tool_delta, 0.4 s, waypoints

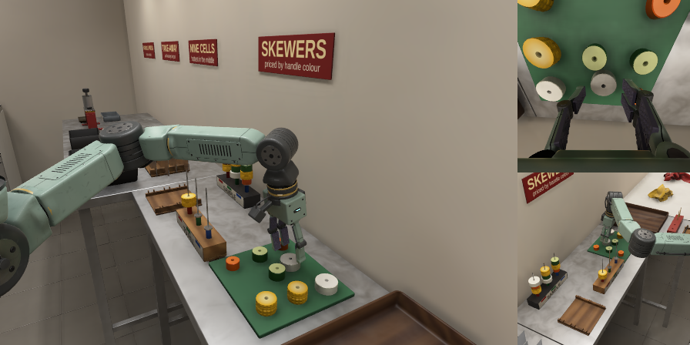R 72 429 661, 14 99 10, -56 0 83, 60. Camera 489, 0 35 94, 100 0 0

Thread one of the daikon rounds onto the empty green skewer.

R505500526
